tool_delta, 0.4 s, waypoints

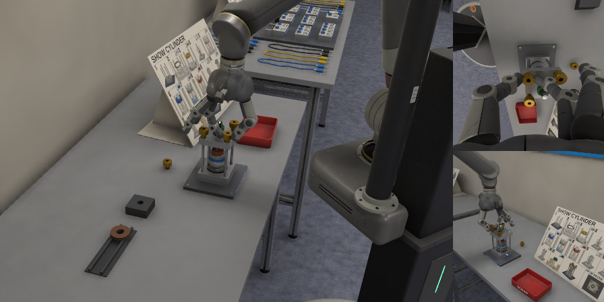R 40 652 1180, 0 100 0, -94 0 35, 18, tips 0 -22 175, 30 103 172, 0 20 177, -30 103 173. Base. Camera 824, 3 51 86, 100 -6 0

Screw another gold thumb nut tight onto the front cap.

R500500500500500510508t500496501i500505497m500504501r500505497 B500500500
